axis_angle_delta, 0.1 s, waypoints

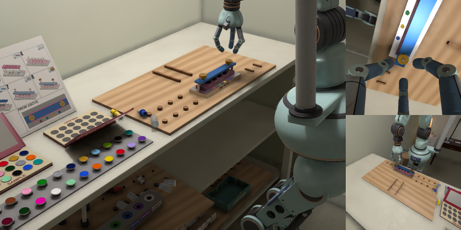R 356 -99 138, 1 0 -100, 99 -14 1, 39, tips 0 -28 147, 24 13 146, -24 14 147. Base. Camera -527 1275 779, 56 -66 -50, -77 -64 -1

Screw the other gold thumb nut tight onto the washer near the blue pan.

position: 0.1 -0.1 1.3; rotation: 0.30 0.50 0.82 0.4; gripper: 4.0; thumb: 0.0 0.0 0.0; index: 0.1 0.0 0.0; middle: 0.0 0.0 -0.1
base: 0.0 0.0 0.0
